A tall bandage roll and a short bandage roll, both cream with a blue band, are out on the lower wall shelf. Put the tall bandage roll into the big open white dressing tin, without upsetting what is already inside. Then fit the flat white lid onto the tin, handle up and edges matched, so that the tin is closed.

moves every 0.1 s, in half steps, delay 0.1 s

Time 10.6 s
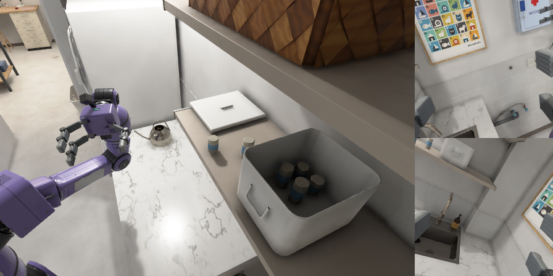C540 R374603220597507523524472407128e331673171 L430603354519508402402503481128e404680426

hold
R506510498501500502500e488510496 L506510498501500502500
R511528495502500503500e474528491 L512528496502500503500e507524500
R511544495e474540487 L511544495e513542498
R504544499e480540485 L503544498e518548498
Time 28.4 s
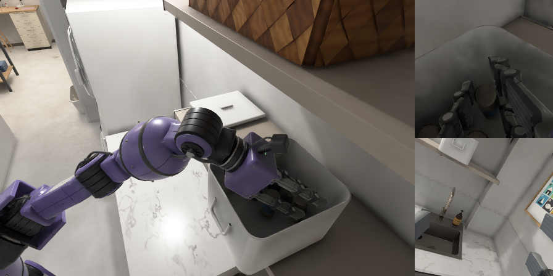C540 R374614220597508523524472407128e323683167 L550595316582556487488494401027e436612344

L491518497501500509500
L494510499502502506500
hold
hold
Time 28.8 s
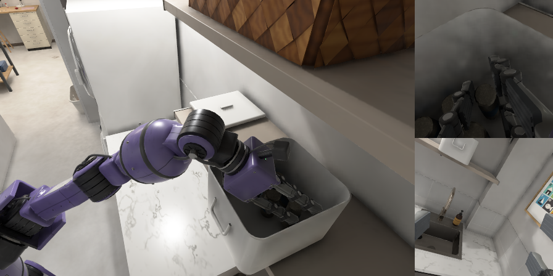C540 R374614220597508523524472407128e323683167 L549598315578561487487495401027e436612342

hold
L500500500500500500515
hold
hold
hold
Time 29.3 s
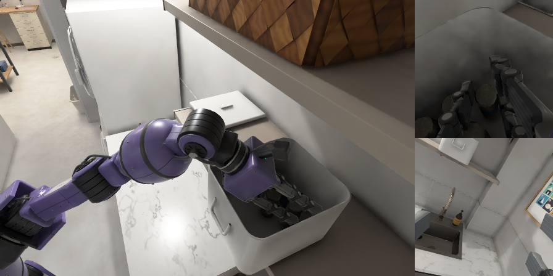C540 R374614220597508523524472407128e323683167 L549598315578561487487495401033e435612341

hold
hold
L500496500499498498500
L506482501499498491500
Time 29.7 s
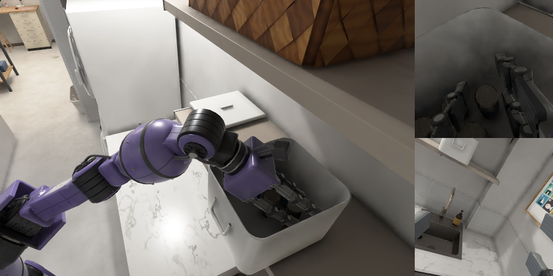C540 R374614220597508523524472407128e323683167 L549598315578561487488494401042e435612341

L511468505498498487500
L510458508499500484500
L508452504498500482500
L503448505498498482500
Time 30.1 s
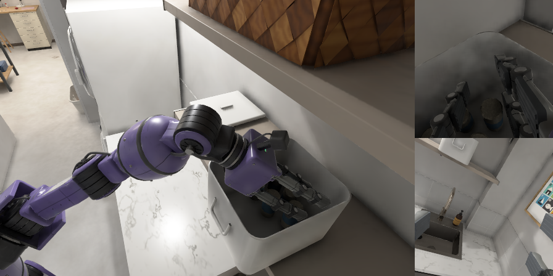C540 R374614220597508523524472407128e323683168 L550590316584552487488494401042e435611343

L497442502498496482500
L481434496496494483500
L464430493497492485500
L455434495500492490500
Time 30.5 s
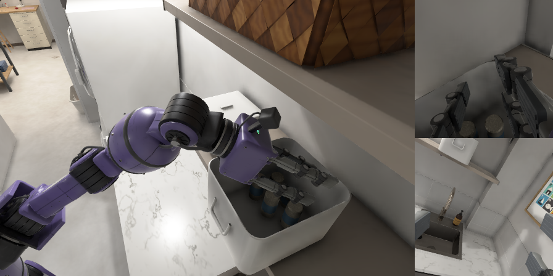C540 R374614220597508523524472407128e323683167 L548577316591540489491493401042e433608345

L450446498501494494500
L437452497502496496500
L423458502505498497500
L411468505507498495500
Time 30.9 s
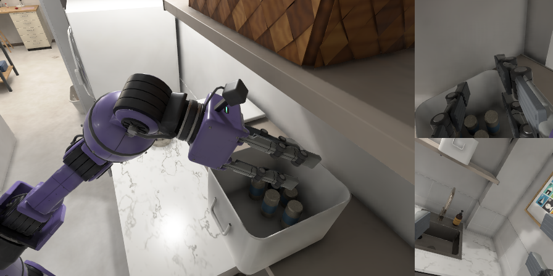C540 R374614220597508523524472407128e323683168 L535565315593536493495495400042e429603351

L404482505507498495500
L402498506505496494500
L405512507503496493500
L420516507501496494500
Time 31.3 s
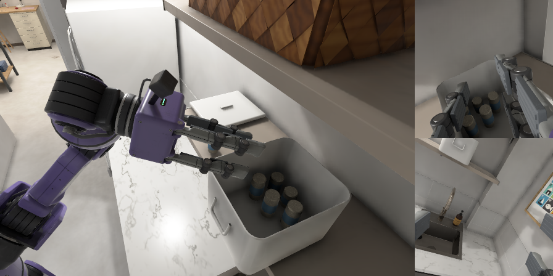C540 R374614220597508523524472407128e323683168 L513562317595530497497500400042e425602368

L440514508502496496500
L468510503502496499500
L490504500
hold
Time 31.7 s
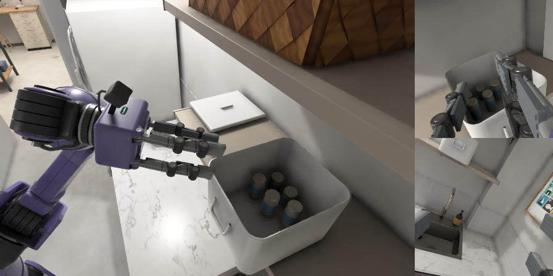C540 R374614220597508523524472407128e323683168 L502564318596527500500500400042e422604377

hold
L503502532497496502540
L503504568493492505540
L506506590493488507540
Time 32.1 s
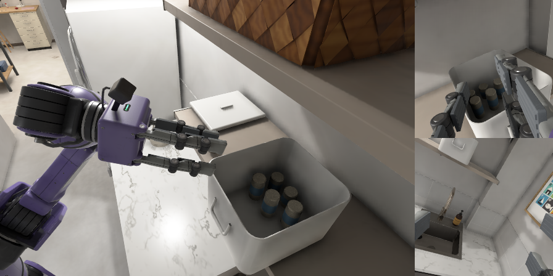C540 R374614220597508523524472407128e323683168 L503564323596528502503499400042e422604379

L508508596491486508540e486510539
L507512595491486508540e484512540
L505512596493486507540e488518540
L506516598493486507540e489516537
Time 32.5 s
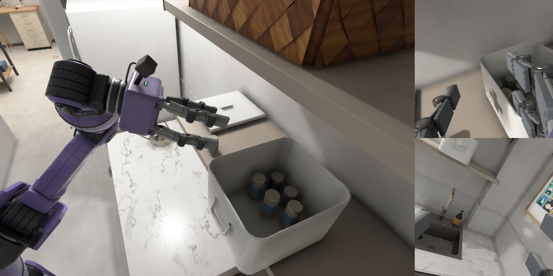C540 R374614220597508523524472407128e323683168 L504567344593535510513493401079e419607387

L506518598492486506536
L508526596493486507500
L509526594493486507500
L509528591495486506500
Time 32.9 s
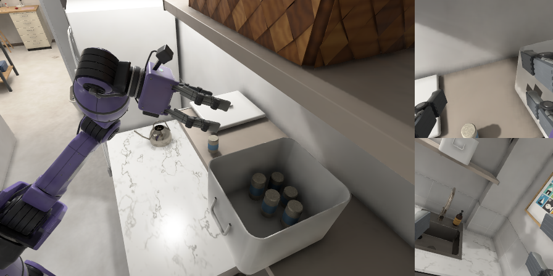C540 R374614220597508523524472407128e323683168 L506571366590540517524488404112e417611396

L509532591495486506500
L507534592495486506500
L507534592495486506500
L509536591496486508500
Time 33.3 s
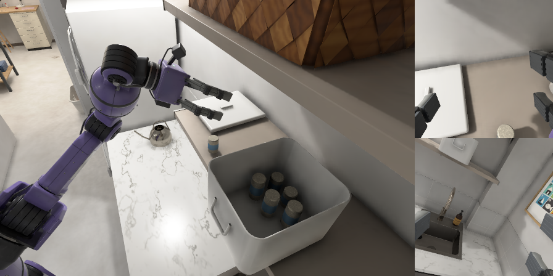C540 R374614220597508523524472407128e323683168 L508578387586545524534485407118e415617403

L508536589496486508500
L508536589495486506500e489518522
L508538589495486506500e486514522
L508538589496486505500
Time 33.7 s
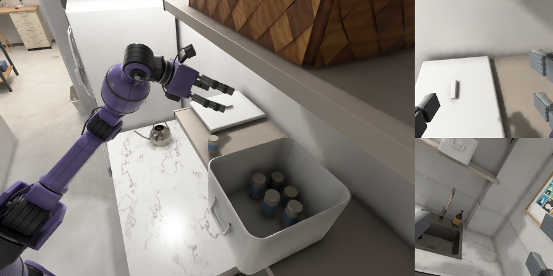C540 R374614220597508523524472407128e323683168 L510587407580551531545484412118e414621408

L508536586496488505500
L509532574496490505500
L505524557497490502500
L500512529498494501500
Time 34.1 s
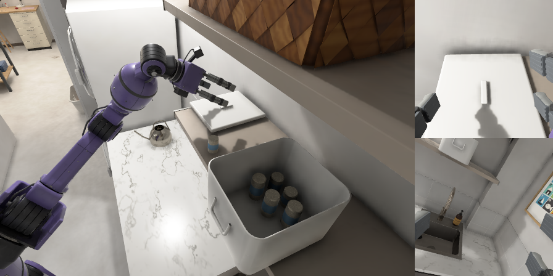C540 R374614220597508523524472407128e323683168 L513594425575555536553483417118e412624411

L500504507
hold
hold
hold
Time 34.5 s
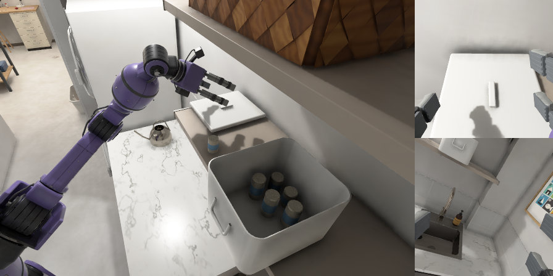C540 R374614220597508523524472407128e323683168 L513595427574556537554483418118e412625412

hold
L523520501500502500500
L547540504
L548552506500502500500
L536550507
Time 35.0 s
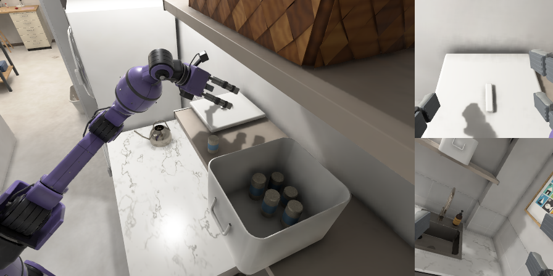C540 R374614220597508523524472407128e323683168 L518600427574556537554483417118e413626412

L519538506
L506524501500502500500
L492512478500510500500
L487512463498514501500
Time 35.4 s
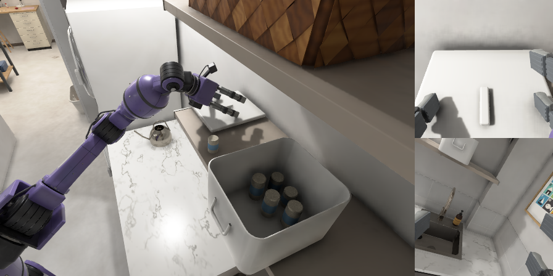C540 R374613220597508523524472407128e323683168 L523608428575555536552484416119e413629413

L498510489496502501497
L512510521498492501500
L513508523499492503500
hold
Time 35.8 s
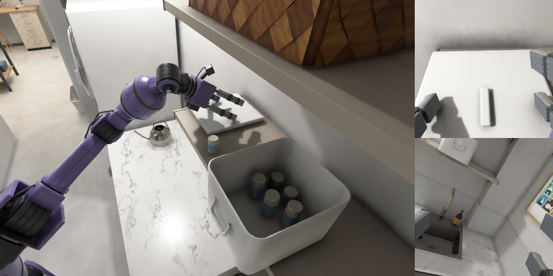C540 R374614220597508523524472407128e323683168 L522608426576555534550482415119e412630414

L502510506500498500500
hold
hold
hold
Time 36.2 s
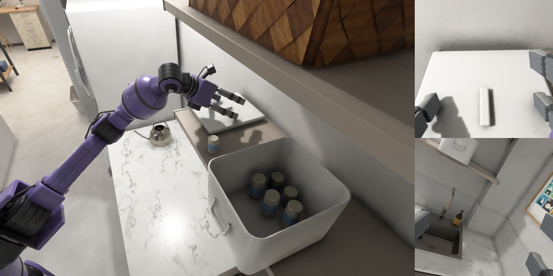C540 R374614220597508523524472407128e323683168 L522608426576555535551483416118e413629414

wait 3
L499484498503498498503
L495462489506498491500
L495458472512502482504
L496470462517502476500
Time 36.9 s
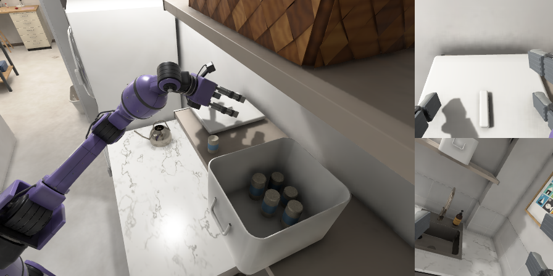C540 R375614220597508523524472407128e323683168 L522604425577552536551483416116e413629414

L497486461518502473500
L504500463519502475500
L511518473517502479500
L514534481511502485500
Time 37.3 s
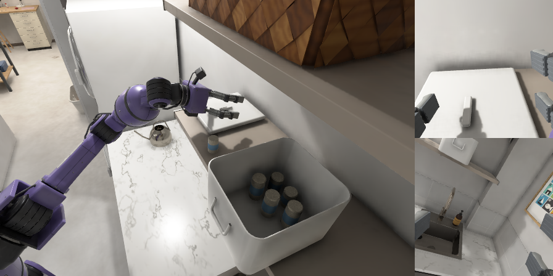C540 R374614220597508523524472407128e323683168 L521600417586531541547485413120e408633419

L513536494506500491500
L510530500
L505518504
hold
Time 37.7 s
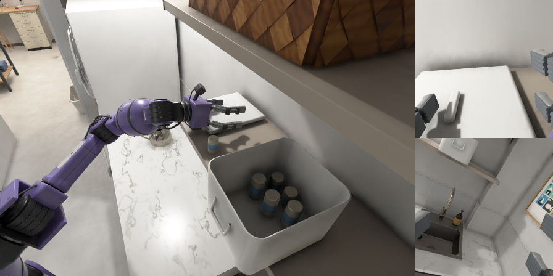C540 R374614220597508523524472407128e323683168 L524607414588521542546486412120e405637422

L500502500
hold
L500500500498500501470
hold
hold
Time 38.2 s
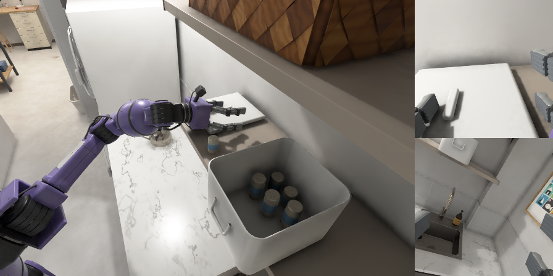C540 R374614220597508523524472407128e323683168 L524608415588522542546486412120e405637423

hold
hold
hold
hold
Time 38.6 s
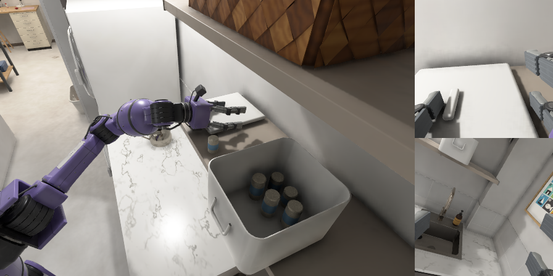C540 R374614220597508523524472407128e323683168 L524608415588522542546486412102e405637422

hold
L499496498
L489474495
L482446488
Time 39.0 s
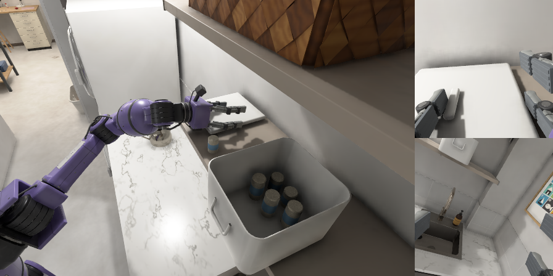C540 R374614220597508523524472407128e323683168 L524608415588522542546486412100e405637422

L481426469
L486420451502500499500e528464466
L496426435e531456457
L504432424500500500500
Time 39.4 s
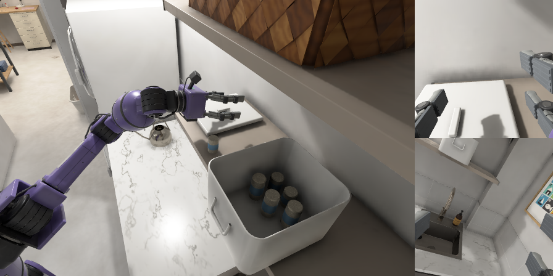C540 R374614220597508523524472407128e323683168 L520593408588522542545486412101e410632418

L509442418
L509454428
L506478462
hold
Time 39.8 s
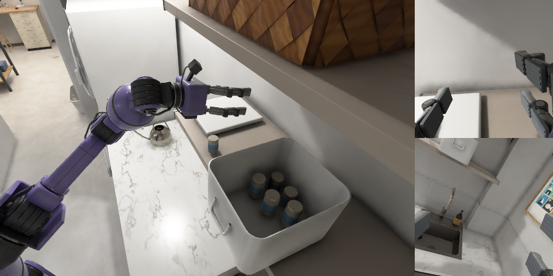C540 R374614220597508523524472407128e323683168 L522580392588522541545486412090e417622405

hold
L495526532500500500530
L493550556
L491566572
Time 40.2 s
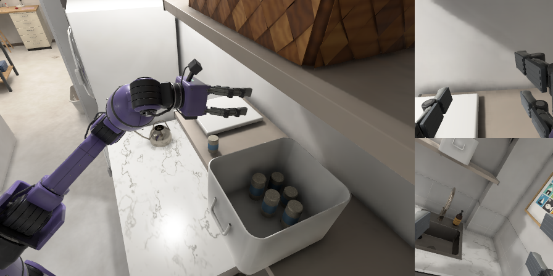C540 R374614220597508523524472407128e323683168 L521582393588522542545486412090e417623407

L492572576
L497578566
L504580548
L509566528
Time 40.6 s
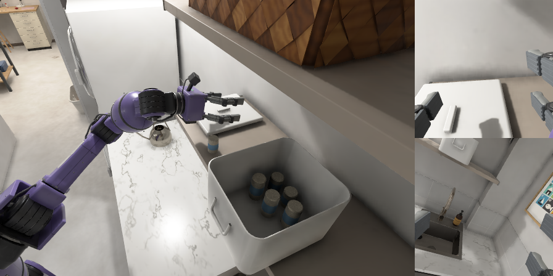C540 R374613221597508523524472407128e323683168 L520597408588522542545486412120e408633419

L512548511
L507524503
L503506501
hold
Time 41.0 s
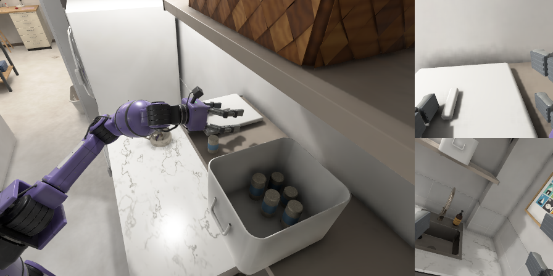C540 R374614220597508523524472407128e323683167 L522608412588522542545486412120e405637423

hold
L500500500500500500470
hold
hold
hold
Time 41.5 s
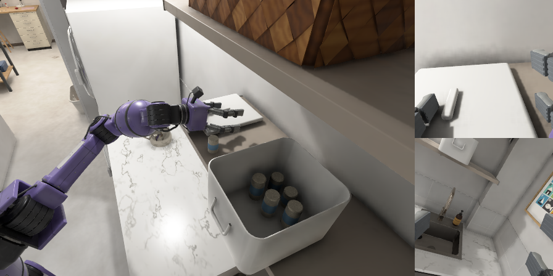C540 R374614220597508523524472407128e323683168 L522608412588522542545486412120e405637423

hold
hold
L499496498
L491474497
